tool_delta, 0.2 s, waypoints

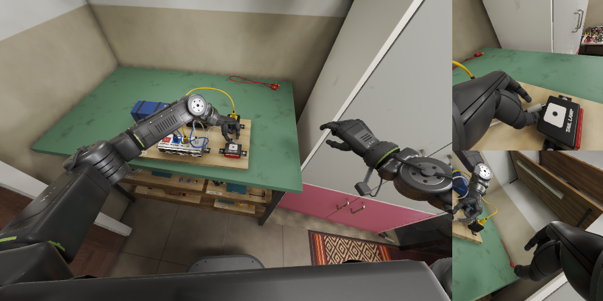R 278 352 316, -14 72 68, -49 -65 58, 19, tips 13 18 104, 13 61 106, 5 37 62, -8 33 55, -18 33 50. L 29 491 421, 30 88 -36, -76 0 -65, 11, tips 12 -23 104, 13 -56 106, 6 -37 62, -8 -34 56, -18 -33 50. Base. Head -3 53. Camera 532, 0 80 60, 100 0 0

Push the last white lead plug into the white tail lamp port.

R500500500500500500500t500499501i500500500m500500499r500500500l500500500 L493500511499500501500t500500500i500500500m500500500r500500500l501500499 B500500500 E501500
